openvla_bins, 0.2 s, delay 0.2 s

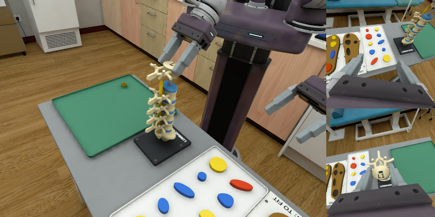R 20 -110 513, -57 81 13, -61 -53 59, 46. L 292 32 491, -76 62 20, -28 -58 76, 94. Base. Camera 532, 6 -77 -63

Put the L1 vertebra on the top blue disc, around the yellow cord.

128 127 129 128 128 128 118 128 128 128 128 128 128 255 128 128 128
